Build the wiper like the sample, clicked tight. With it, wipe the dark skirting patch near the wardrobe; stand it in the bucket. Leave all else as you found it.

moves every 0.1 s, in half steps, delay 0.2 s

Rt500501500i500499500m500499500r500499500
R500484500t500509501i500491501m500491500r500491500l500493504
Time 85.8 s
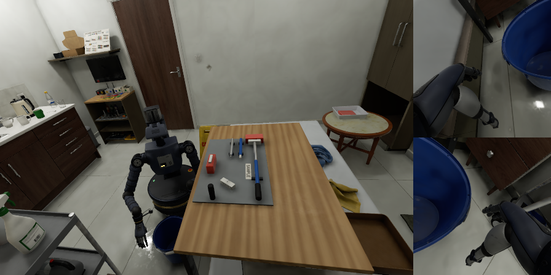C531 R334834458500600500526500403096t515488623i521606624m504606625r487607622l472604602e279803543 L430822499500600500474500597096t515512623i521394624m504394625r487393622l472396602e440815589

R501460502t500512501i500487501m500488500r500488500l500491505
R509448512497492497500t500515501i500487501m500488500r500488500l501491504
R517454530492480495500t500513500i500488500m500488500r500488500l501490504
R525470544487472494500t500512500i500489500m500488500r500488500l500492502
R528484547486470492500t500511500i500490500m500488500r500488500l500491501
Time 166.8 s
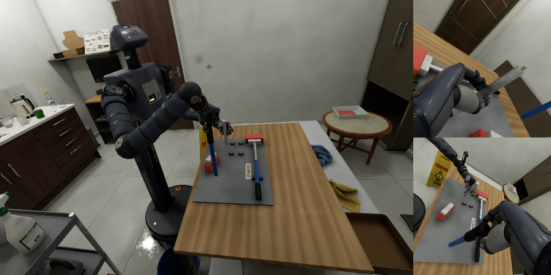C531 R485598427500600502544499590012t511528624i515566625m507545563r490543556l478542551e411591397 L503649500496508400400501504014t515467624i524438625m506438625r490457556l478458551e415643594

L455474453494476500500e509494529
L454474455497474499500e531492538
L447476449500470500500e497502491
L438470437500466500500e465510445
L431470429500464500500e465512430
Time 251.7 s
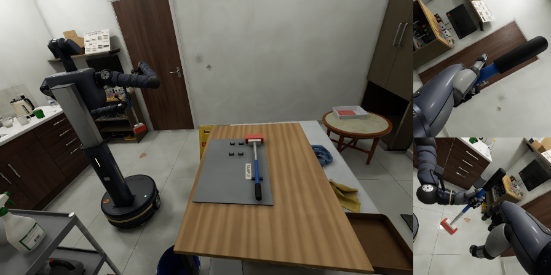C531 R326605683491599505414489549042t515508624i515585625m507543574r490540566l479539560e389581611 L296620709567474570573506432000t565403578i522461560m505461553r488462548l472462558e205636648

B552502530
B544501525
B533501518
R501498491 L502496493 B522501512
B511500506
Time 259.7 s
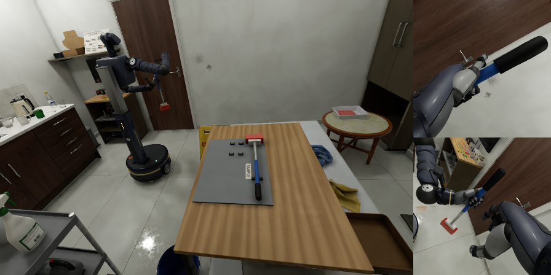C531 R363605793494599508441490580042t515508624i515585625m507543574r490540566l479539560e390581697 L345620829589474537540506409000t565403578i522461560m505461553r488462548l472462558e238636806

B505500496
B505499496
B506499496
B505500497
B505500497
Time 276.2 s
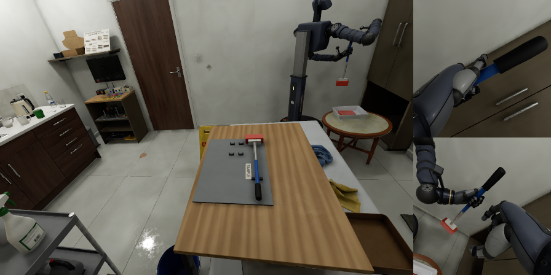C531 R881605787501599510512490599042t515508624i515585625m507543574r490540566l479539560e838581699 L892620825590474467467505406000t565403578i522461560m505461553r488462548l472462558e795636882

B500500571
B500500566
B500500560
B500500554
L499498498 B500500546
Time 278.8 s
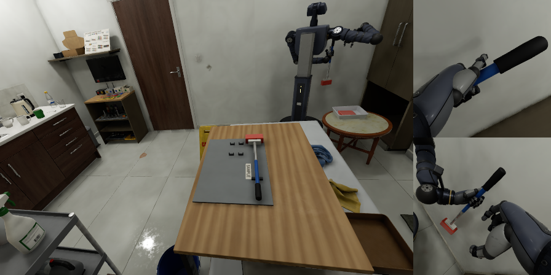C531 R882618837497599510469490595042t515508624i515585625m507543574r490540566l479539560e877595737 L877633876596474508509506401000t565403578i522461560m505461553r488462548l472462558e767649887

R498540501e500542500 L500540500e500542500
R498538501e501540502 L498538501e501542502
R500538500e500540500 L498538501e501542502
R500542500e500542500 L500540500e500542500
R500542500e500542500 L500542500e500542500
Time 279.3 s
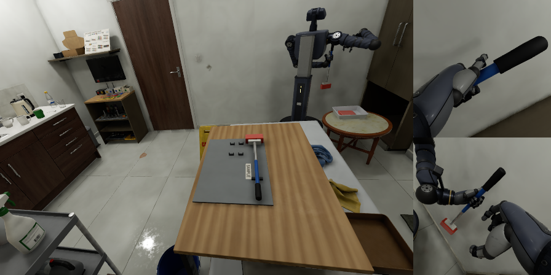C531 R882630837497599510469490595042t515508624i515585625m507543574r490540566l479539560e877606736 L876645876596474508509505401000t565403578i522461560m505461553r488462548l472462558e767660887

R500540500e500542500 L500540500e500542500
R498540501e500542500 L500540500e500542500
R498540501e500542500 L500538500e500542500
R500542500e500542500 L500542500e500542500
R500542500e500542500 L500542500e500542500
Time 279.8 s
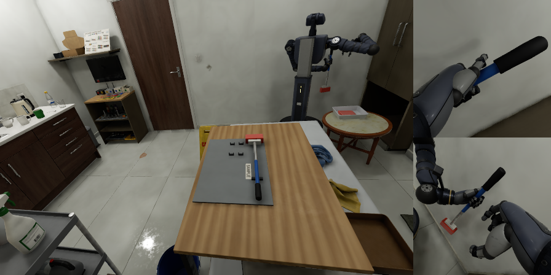C531 R882641837497599510469490595042t515508624i515585625m507543574r490540566l479539560e877617736 L877656876596474508509506401000t565403578i522461560m505461553r488462548l472462558e767672887

R500540500e500542500 L500540500e500542500
R497538499e500542500 L498538501e500542500
R497542499e500542500 L498542501e500542500
R498544501e500542500 L500542500e500542500
R500542500e500542500 L499540498e500542500
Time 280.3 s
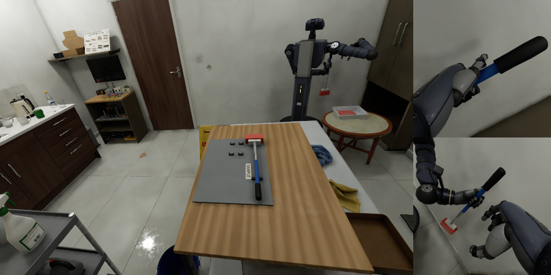C531 R882652837497599510469490595042t515508624i515585625m507543574r490540566l479539560e877629736 L877667876596474508510505401000t565403578i522461560m505461553r488462548l472462558e767683887

R500538500e500540500 L500538500e500542500
R500542500e500542500 L500542500e500542500
R500542500e500542500 L500542500e500542500
R500540500e500542500 L500538500e501542502
R500542500e500542500 L500540500e501542502
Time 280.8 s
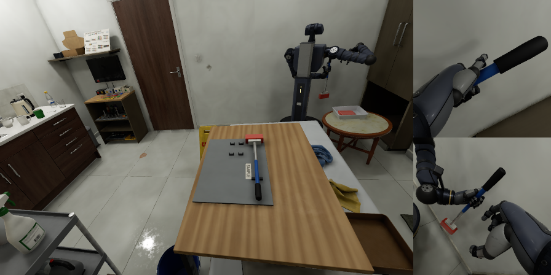C531 R882664837497599510469490595042t515508624i515585625m507543574r490540566l479539560e877640736 L877679876596474508509506401000t565403578i522461560m505461553r488462548l472462558e767694887

R498544501e500544500 L498544501e500542500
R498542501e500542500 L498542501e500542500
R500540500e500542500 L500540500e500542500
R499542498e500542500 L500540500e500542500
R500542500e500542500 L500540500e500542500
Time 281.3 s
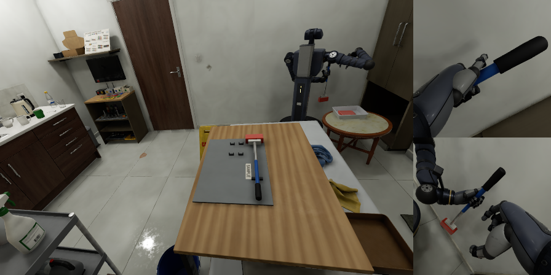C531 R882674837497599510469490595042t515508624i515585625m507543574r490540566l479539560e877649736 L876689876596474508510506401000t565403578i522461560m505461553r488462548l472462558e767703887

R498540501e500542500 L500540500e500542500
R498538501e500542500 L500538500e500542500
R500540500e500542500 L500540500e500542500
R500540500e500542500 L499540498e500542500
R500542500e500542500 L499542498e500542500
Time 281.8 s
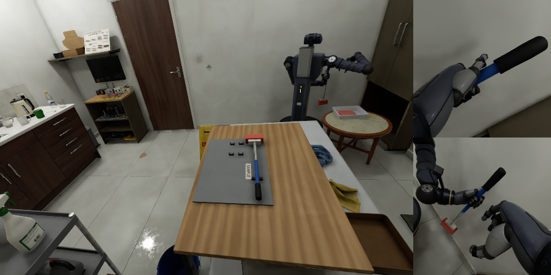C531 R882686837497599510469490595042t515508624i515585625m507543574r490540566l479539560e877663736 L877701876596474508510506401000t565403578i522461560m505461553r488462548l472462558e767717887

R500542500e500542500 L500540500e500542500
R500542500e500542500 L500540500e500542500
R498540501e500540500 L500540500e500542500
R497536499e500540500 L500536500e501542502
R499532498e503540501 L498530501e501542504
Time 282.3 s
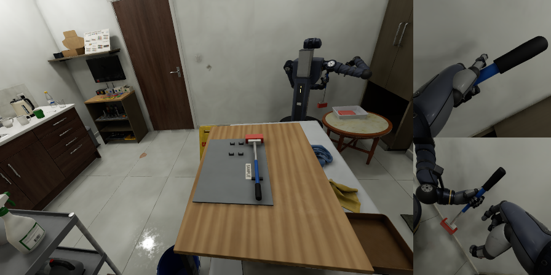C531 R882697837497599510469490595042t515508624i515585625m507543574r490540566l479539560e877674737 L877713876596474508509506401000t565403578i522461560m505461553r488462548l472462558e767728887

R500526500e503532501 L498524501e501534504
R500518500e503522501 L500518500e500522500
R498510501e500512500 L500512500e500510500
R498506501 Le500504500
hold
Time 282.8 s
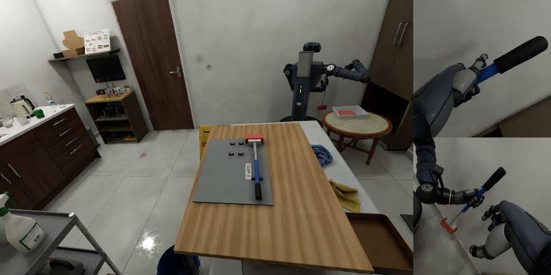C531 R882704837497599510469490595042t515508624i515585625m507543574r490540566l479539560e878681737 L877720876596474508510505401000t565403578i522461560m505461553r488462548l472462558e767736888

hold
hold
R500508500e500508500 L500508500e500508500
R500522500e500522500 L500520500e500522500
R500536500e500536500 L500536500e500536500
R500548500e497544499 L500546500e499544498
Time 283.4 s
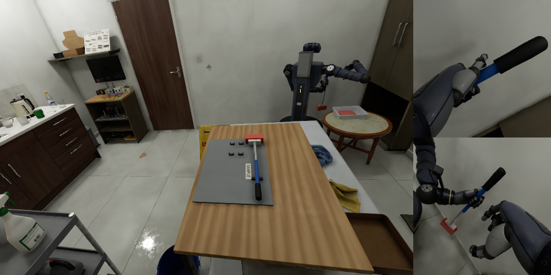C531 R882706837497599510469490595042t515508624i515585625m507543574r490540566l479539560e878683737 L876721876596474508510506401000t565403578i522461560m505461553r488462548l472462558e767738888

R500556500e497548497 L500556500e499546496
R500550500e497546499 L500550500e499544498
R500544500e499544498 L500544500e500542500
R499540498e500542500 L500538500e500542500
R497542499e500542500 L500540500e500542500
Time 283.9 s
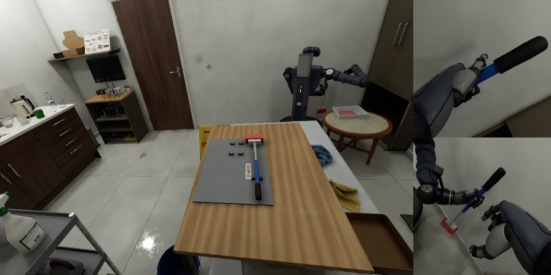C531 R882719837497599510469490595042t515508624i515585625m507543574r490540566l479539560e877695736 L877734876596474508509506401000t565403578i522461560m505461553r488462548l472462558e767749887

R498540501e500542500 L500540500e500542500
R500540500e500542500 L500540500e500542500
R500532500e503540501 L500532500e501542502
R500520500e503530503 L499518498e501532504
hold
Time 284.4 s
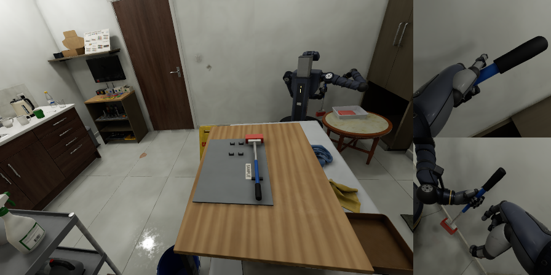C531 R882729837497599510469490595042t515508624i515585625m507543574r490540566l479539560e877705736 L877744876596474508509506401000t565403578i522461560m505461553r488462548l472462558e767759887

L498500501
hold
hold
hold
hold
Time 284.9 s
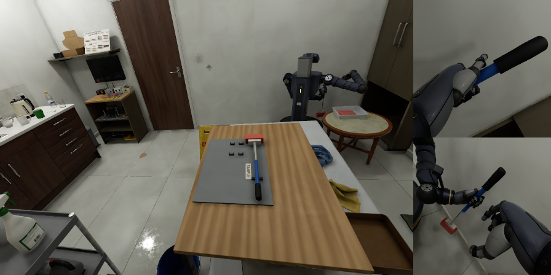C531 R882731837497599510469490595042t515508624i515585625m507543574r490540566l479539560e878708737 L876747876596474508509506401000t565403578i522461560m505461553r488462548l472462558e767763888

L482518504503504501500
L463538509506506500500
L444556514509508501500
L432564512511512500500
L423570511513512500500e434504541
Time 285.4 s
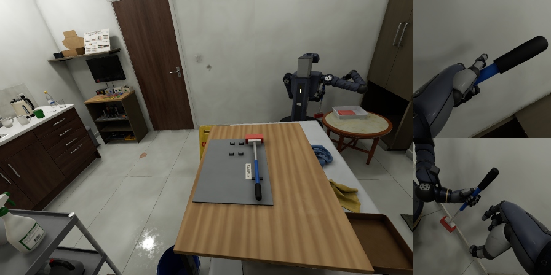C531 R882732837497599510469490595042t515508624i515585625m507543574r490540566l479539560e878708737 L870754877596473503506509401000t565403578i522461560m505461553r488462548l472462558e760764892

L422566508510510498500e439500536
L420564504510510498500e441500526
L419562500509510501500e443500519
L418562498509508501500e446500516
L419560494508508499500
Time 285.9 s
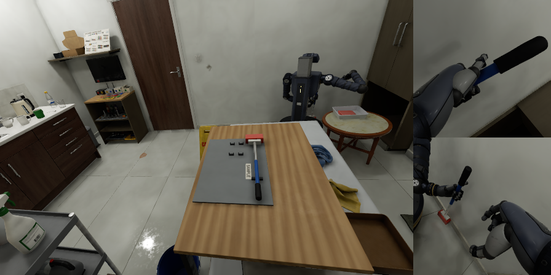C531 R882732837497599510469490595042t515508624i515585625m507543574r490540566l479539560e878708737 L848772879596473491496519402000t564403578i522461560m505461553r488462548l472462558e743765900

L417558494508508499500
L419556494508508499500
L434546495506506500500
L454532496504504500500
L476516498
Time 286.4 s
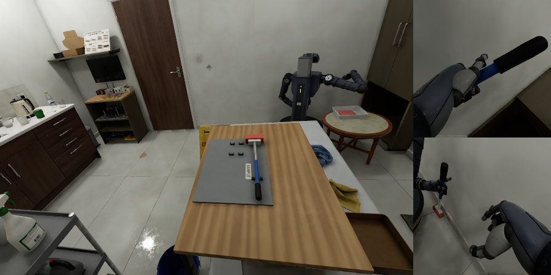C531 R882732837497599510469490595042t515508624i515585625m507543574r490540566l479539560e878708737 L827787877595473482489525404000t564403578i522461560m505461553r488462548l472462558e730765901

L493506498503502501500
hold
hold
L500498500
hold
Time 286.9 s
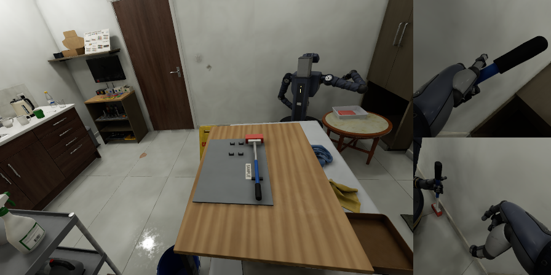C531 R882732837497599510469490595042t515508624i515585625m507543574r490540566l479539560e878708737 L824789876595474481488527404000t564403578i522461560m505461553r488462548l472462558e729765901

L505500509
L517504522e514496510
L526506535498500501500e521494516
L530506540498502501500e521492516
L533504543499502503500e520492514
L537502542e520492514
L538500539499500503500e523494511
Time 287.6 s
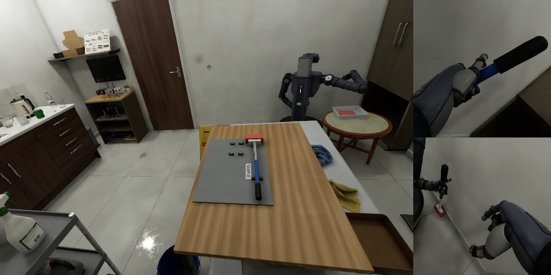C531 R882732837497599510469490595042t515508624i515585625m507543574r490540566l479539560e878708737 L830790884594473480487525404000t564403578i522461560m505461553r488462548l472462558e733763904

L540496539l499498497e525494510
L545492528e534496505
L552494508
L562496494l500498497
L572496488
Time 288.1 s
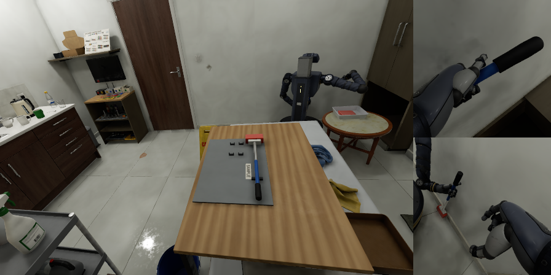C531 R882732837497599510469490595042t515508624i515585625m507543574r490540566l479539560e878708737 L840790893595476482487521403000t564403578i523460561m506461553r488462547l472462557e740762905

L578496486
L580496485509502495500
L581496487l499498496e582494461
L579496488e582490457
L574496487e572492448
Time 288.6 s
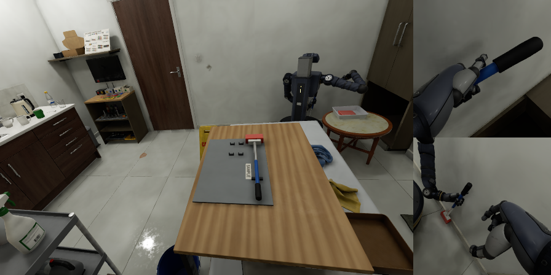C531 R882732837497599510469490595042t515508624i515585625m507543574r490540566l479539560e878708737 L860790889595476482487521403000t564403578i523460562m506461553r488462547l472463557e757763896

L564498489e565492444
L530498493e536496470
L482498502e488504509
L442498511e450510538
L419498517e431512549
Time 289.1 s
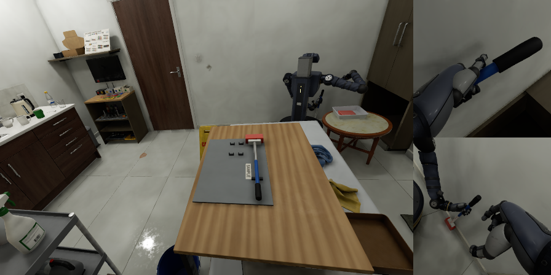C531 R882732837497599510469490595042t515508624i515585625m507543574r490540566l479539560e878708737 L875790887595476482487522403000t564403578i523460562m506461553r488463547l472463557e766763888

L411502518l500498496e421506551
L408502517e420502549
L408504517e420498544
L408502517e422494542
L414500517e428492537
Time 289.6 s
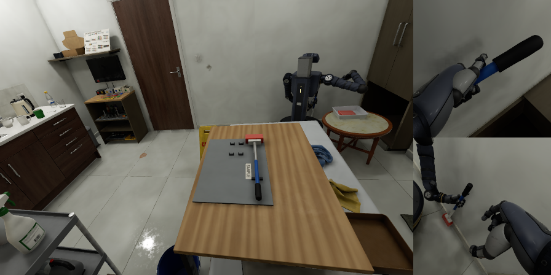C531 R882732837497599510469490595042t515508624i515585625m507543574r490540566l479539560e878708737 L854790890595473482487521403000t564402578i523460561m506461553r488463547l472463557e747765899

L426500513e439490531
Le469492520
L510500498
L551502494
L575500489
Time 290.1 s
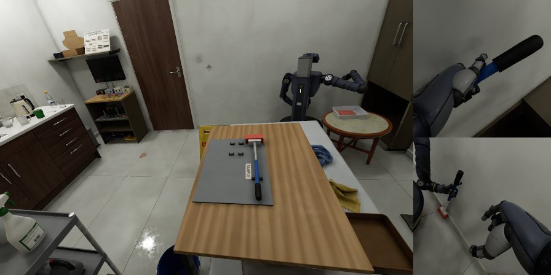C531 R882732837497599510469490595042t515508624i515585625m507543574r490540566l479539560e878708737 L838790893594473482487522403000t564402578i523460561m506461553r488463547l472463557e737764904

L582496487
L586496485
L586496485e587494464
L584496486e590488460
L578496486e584486456
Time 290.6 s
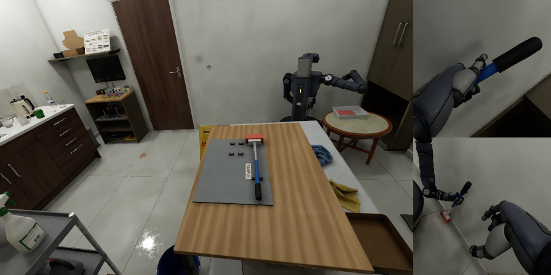C531 R882732837497599510469490595042t515508624i515585625m507543574r490540566l479539560e878708737 L859790890595475482487522403000t564403578i523460562m506461553r488463547l472464556e755764895

L568498488e576486453
Le543490473
L486496503
L444498510
L422500514
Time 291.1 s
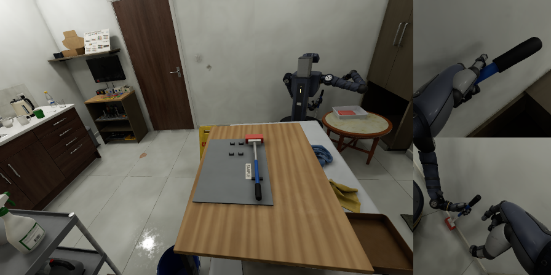C531 R882732837497599510469490595042t515508624i515585625m507543574r490540566l479539560e878708737 L875790887595475481487522403000t564403578i523460562m506461553r488463547l472464556e766762888

L414502517
L413502517e424502549
L412502516e428498548
L412502516e428494542
L418500515e432492536
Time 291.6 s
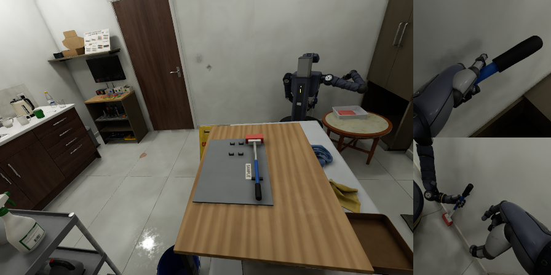C531 R882732837497599510469490595042t515508624i515585625m507543574r490540566l479539560e878708737 L855790890595473482487522403000t564403578i523460561m506461553r488463547l472464556e748765899

L428500514e442490528
L440498494e452496515
L450496463507498502500e465504498
L453494443507498502500
L451492441
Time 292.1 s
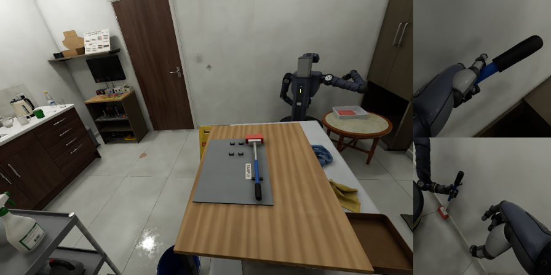C531 R882732837497599510469490595042t515508624i515585625m507543574r490540566l479539560e878708737 L837789891595473482488523403000t565403578i523461561m506461553r488463547l472463556e734764903

L449492455
L454492468
L469492479
L486496490
L497498497
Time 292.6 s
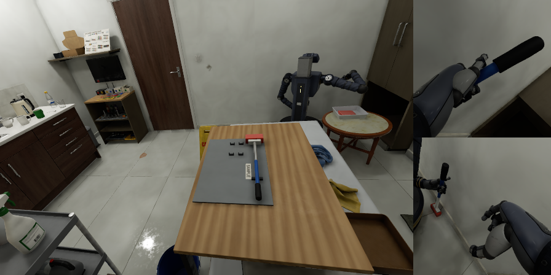C531 R882732837497599510469490595042t515508624i515585625m507543574r490540566l479539560e878708737 L825788879595474482488525404000t565403578i523461561m506461553r488463547l472463556e725765901

hold
hold
L510502515500500500500
L522504530e521496511
L530504540499500498500e526494514
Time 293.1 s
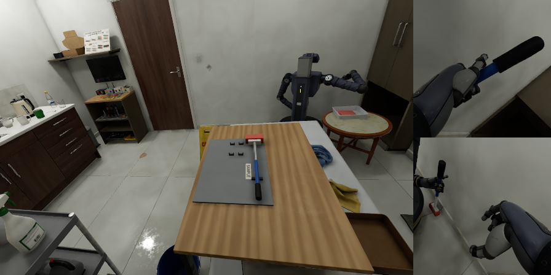C531 R882732837497599510469490595042t515508624i515585625m507543574r490540566l479539560e878708737 L824788879595474482488524404000t565403578i523461561m506461553r488463547l472463556e725765901

L532504541e526496512
L533504543e526496512
L535502543502500499500e526496512
L539500537e529496509
L543498531
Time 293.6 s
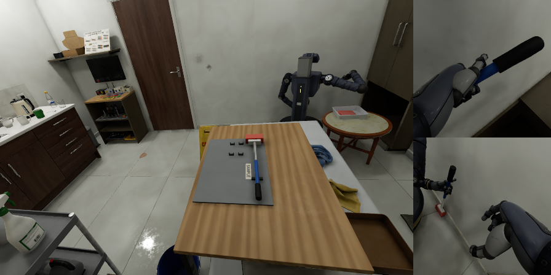C531 R882732837497599510469490595042t515508624i515585625m507543574r490540566l479539560e878708737 L833789890594472482488524404000t565403578i523461561m506461553r488463547l472463556e732763904

L551496517501500497500
L564494500504500494500
L579494490505500492500
L589494486505500490500
L593494485507500489500e602500452
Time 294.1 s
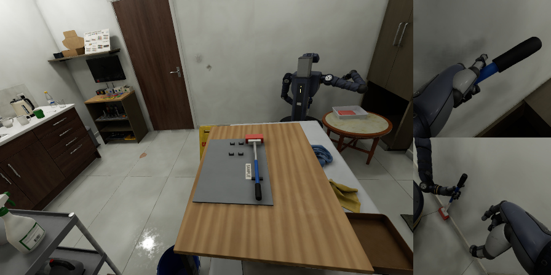C531 R882732837497599510469490595042t515508624i515585625m507543574r490540566l479539560e878708737 L848789893594472483489521403000t564403578i523460562m506461553r488463547l472464556e744764901

L592496483507502491500l499498496e607490448
L582496487505502492500e599486444
L562496490506500493500e581486449
L512496498507500495500
L464496507
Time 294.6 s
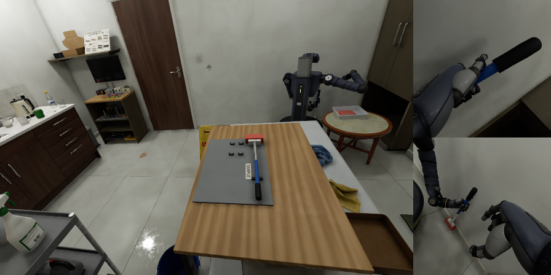C531 R882732837497599510469490595042t515508624i515585625m507543574r490540566l479539560e878708737 L870788889593466483490521403000t564403578i523460562m506461553r488463547l472464556e767763887

R498498501 L438498512
L442500511
L484502504509500501500
L530502495
L556500490
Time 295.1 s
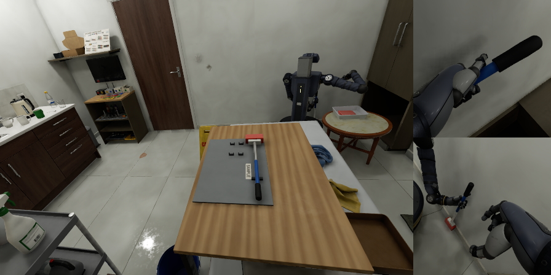C531 R882731837497599510469490595042t515508624i515585625m507543574r490540566l479539560e878708737 L862787891592463484491520403000t564403578i523460562m506461553r488463547l472464556e759764892

L552498491
L510496498
L464496507
L438498512e453508539
L436500507e448506538
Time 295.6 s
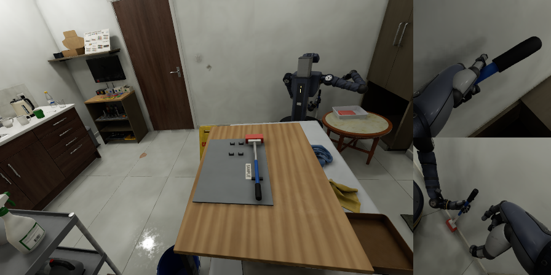C531 R882732837497599510469490595042t515508624i515585625m507543574r490540566l479539560e878708737 L868787890592465483490521403000t564403578i523460562m506461553r488463547l472464556e764764889

L443498478510500503500e448510526
L446492447511498507500e448514511
L445482437e444510510
L441474443508500505500e443508513
L446474458508500504500e449504512
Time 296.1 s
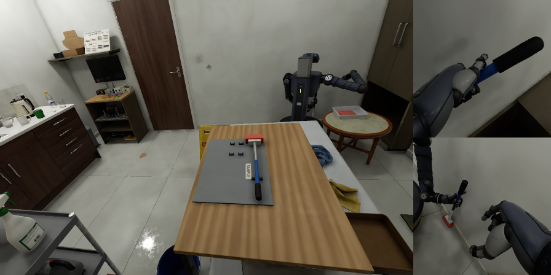C531 R882732837497599510469490595042t515508624i515585625m507543574r490540566l479539560e878708737 L853785882593467483491524403000t565403578i522461561m506461553r488463547l472464555e750766894

L458478468505500502500e463502509
L477488483
Ll500498496
L500498500502502499500
L502498499
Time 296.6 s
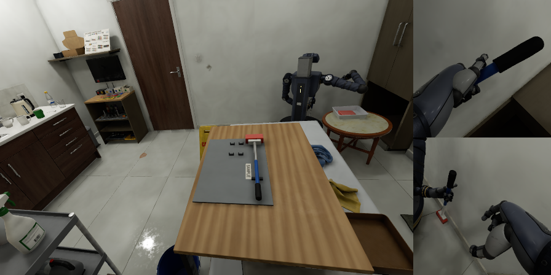C531 R882732837497599510469490595042t515508624i515585625m507543574r490540566l479539560e878708737 L844781875594469483491527404000t565403578i522461561m506461553r488463547l472464554e741767896

hold
hold
Ll500498497
L499488503500498500500
L496466506498496501500
L492442512496492501500
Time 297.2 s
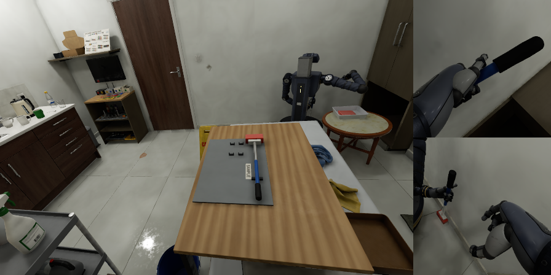C531 R882732837497599510469490595042t515508624i515585625m507543574r490540566l479539560e878708737 L844781875593469482490527404000t565403578i522461561m506461552r488463547l472465553e741767896

L487420518496488501500l499498497
L485406518496486501500e472492523
L486402520496486501500e480490522
L488402519494486500500e484492514
L488402519494486500500e488496509
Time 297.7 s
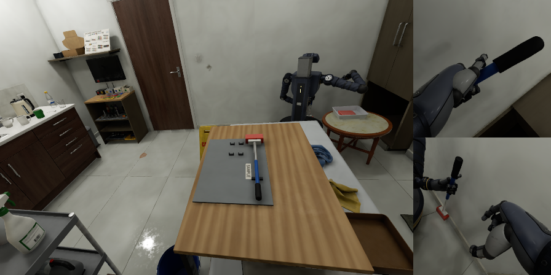C531 R882732837497599510469490595042t515508624i515585625m507543574r490540566l479539560e878708737 L841762879595470492499524403000t564403578i522461561m506461552r488463547l472465553e734765901

L486402520496486500500e493498505
L486402520496486500500e500498504
L487402518494486500500e508500499
L487402518494486500500e516502496
L488402519496486500500e524502495
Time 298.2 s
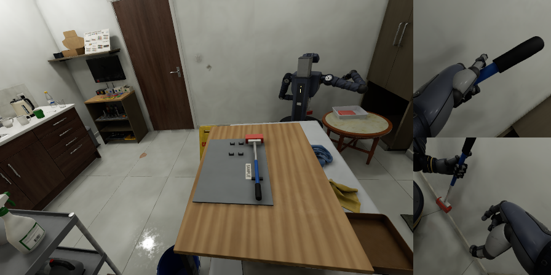C531 R882731837497599510469490595042t515508624i515585625m507543574r490540566l479539560e878708737 L837736885595470506512519402000t564403578i522461561m506461552r488463547l472465553e733764903

L488402519496486500500e534502494
L487404518494488502500e543502490
L485402518494486502500l500498497e553502489
L487410518496488500500e559498487
L492432514496490500500e551496488
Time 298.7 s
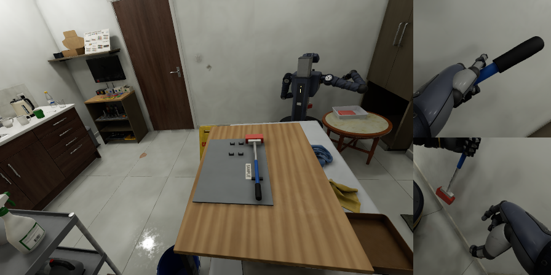C531 R882732837497599510469490595042t515508624i515585625m507543574r490540566l479539560e878708737 L834710890594472519523513404000t564403578i522461561m506461552r488463547l472465553e743765901

L495456508e537496491
L497478503500496500500e518498496
Le506500498
L500500500
hold
